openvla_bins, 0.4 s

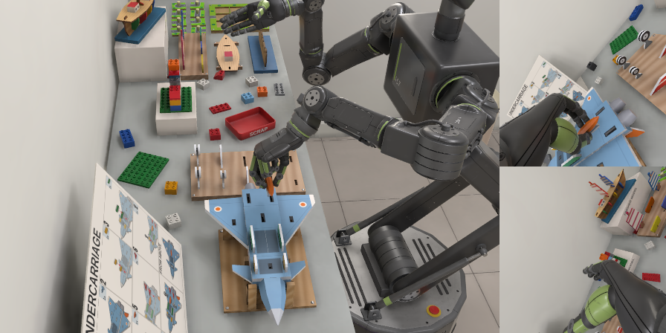R -28 -399 1605, -60 49 -63, -74 -5 67, 96, tips 15 -12 123, 21 106 124, 4 106 125, -13 107 122, -28 104 102. L 46 34 1373, -2 90 43, 99 -3 11, 13, tips 15 -33 124, 23 -61 125, 6 -60 126, -10 -42 56, -22 -42 51. Base. Camera 1081, 2 -76 -65

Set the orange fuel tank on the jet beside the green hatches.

128 128 128 128 128 128 255 128 128 128 128 128 128 128 128 128 128 128 128 128 128 128 117 159 104 127 131 124 0 128 128 128 128 128 128 128 128 128 128 128 128 128 128 128 128 128 128
